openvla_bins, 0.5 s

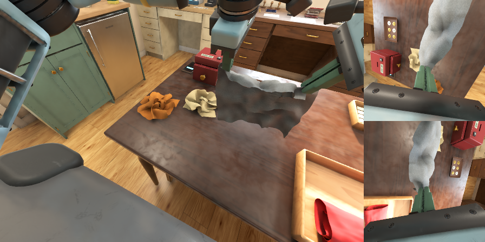R 268 -72 282, -1 29 96, 11 -95 29, 2. L 115 -142 341, 17 38 91, -49 83 -26, 2. Base. Head 25 50. Camera 423, 0 -64 -77

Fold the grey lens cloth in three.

129 128 128 128 128 128 4 128 128 128 128 128 128 13 128 128 128 128 128
